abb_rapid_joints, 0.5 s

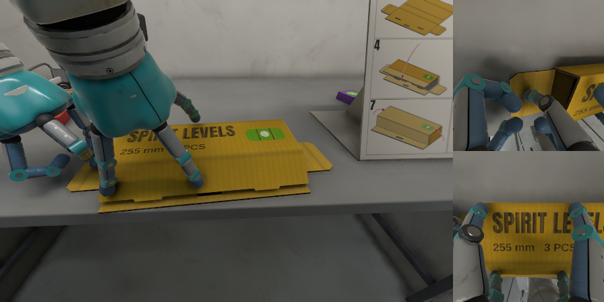R joints 98 22 -92 113 -110 84 84, 374 -13 48, 37 -9 -92, -81 -52 -27, 126, tips 0 -73 123, 73 0 123, 0 74 123, -74 0 124. L joints 70 45 -72 104 -91 68 13, 418 83 15, -8 -34 -94, 56 -79 24, 6, tips 0 0 123, 19 0 91, 0 -20 91, -19 0 91. Torso joints 379. Base. Head -21 36. Camera 158 -31 185, 75 -29 -59, -36 -93 0
T_ROB_R: MoveAbsJ [98.5,21.6,-91.9,113.1,-109.6,83.7,84.1], vmax, fine, tool0;
T_ROB_R: g_MoveTo 126.1;
T_ROB_R: Set_thumb [0.0,-72.7,122.9];
T_ROB_R: Set_index [73.1,0.0,123.2];
T_ROB_R: Set_middle [0.0,74.4,122.8];
T_ROB_R: Set_ring [-74.3,0.0,123.6];
T_ROB_L: MoveAbsJ [70.4,45.0,-71.8,104.0,-90.9,67.6,13.0], vmax, fine, tool0;
T_ROB_L: g_MoveTo 6.2;
T_ROB_L: Set_thumb [0.0,0.1,123.1];
T_ROB_L: Set_index [19.3,0.0,91.3];
T_ROB_L: Set_middle [0.0,-19.5,90.9];
T_ROB_L: Set_ring [-19.4,0.0,91.0];
Set_torso [379.0];
Set_base [0.0,0.0,0.0];
Set_head [-21.1,36.4];

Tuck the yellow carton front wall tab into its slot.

T_ROB_R: MoveAbsJ [98.2,22.5,-92.3,113.3,-109.5,83.6,83.2], vmax, fine, tool0;
T_ROB_R: Set_thumb [0.0,-72.6,122.9];
T_ROB_R: Set_index [73.0,0.0,123.3];
T_ROB_R: Set_middle [0.0,72.2,122.8];
T_ROB_R: Set_ring [-71.2,0.0,121.7];
T_ROB_L: MoveAbsJ [69.9,44.5,-72.4,103.3,-91.3,67.6,12.8], vmax, fine, tool0;
T_ROB_L: g_MoveTo 10.8;
T_ROB_L: Set_thumb [0.0,4.3,126.2];
T_ROB_L: Set_index [19.4,0.0,91.3];
T_ROB_L: Set_middle [0.0,-19.6,91.4];
T_ROB_L: Set_ring [-19.8,0.0,90.8];
